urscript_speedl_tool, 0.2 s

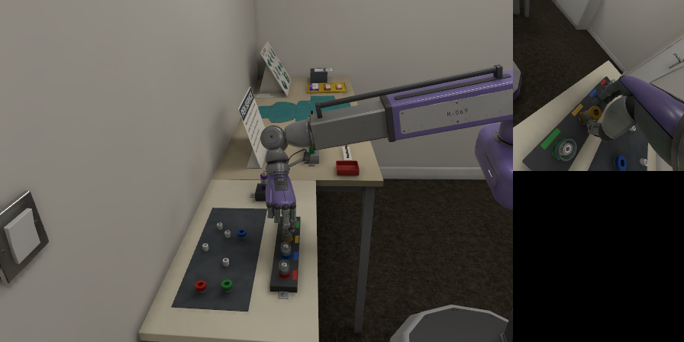R 47 605 857, -1 100 1, 9 1 -100, 32, tips 15 24 122, 24 71 123, 6 71 123, -9 31 78, -18 32 70. Base. Camera 671, -3 46 89, 100 6 0

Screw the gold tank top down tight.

speedl(in_tool([-0.001, 0.002, -0.002, 0.00, 0.00, -1.99]), a=5)
rq_move(169)
set_thumb([0.000, 0.000, 0.000])
set_index([0.000, 0.000, 0.000])
set_middle([0.000, 0.000, 0.000])
set_ring([0.000, 0.000, 0.000])
set_little([0.000, 0.000, 0.000])
set_base([0.000, 0.000, 0.00])
